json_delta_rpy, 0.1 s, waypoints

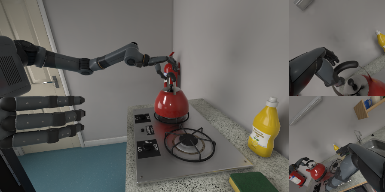R 449 -291 314, 37 87 -33, 92 -39 2, 96, tips 17 -13 122, 29 106 124, 6 107 125, -18 107 121. L 807 171 253, 58 0 -82, -82 1 -58, 51, tips 17 -11 124, 26 -79 125, 6 -79 125, -15 -79 121. Camera 603 -530 406, 7 93 -36, 99 -11 -7

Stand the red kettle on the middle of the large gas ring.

{"right": {"position": {"x": -0.4, "y": 0.0, "z": 0.2}}, "left": {"position": {"x": 8.6, "y": -0.3, "z": -12.4}, "rotation": {"roll": -0.4, "pitch": -0.4, "yaw": 0.7}, "grip": 0.49, "thumb": {"thumb_x": -0.1, "thumb_y": -1.3, "thumb_z": 0.0}, "index": {"index_x": 0.2, "index_y": 3.3, "index_z": 0.0}, "middle": {"middle_x": 0.0, "middle_y": 3.3, "middle_z": 0.0}, "ring": {"ring_x": -0.2, "ring_y": 3.3, "ring_z": 0.0}}}
